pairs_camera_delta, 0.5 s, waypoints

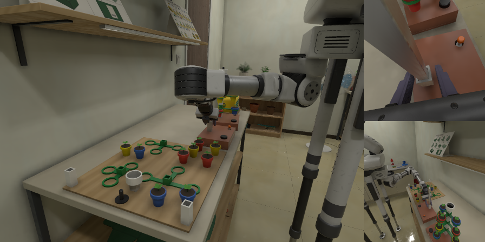R 154 10 1111, 26 50 83, 93 12 -36, 41. Base. Camera 434, 1 -95 -30

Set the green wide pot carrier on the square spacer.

position x=-104 y=-33 z=-90 rotation rx=+0.6 ry=-18.6 rz=-5.9 | base forward=+0 left=+0 turn_left=+0.0
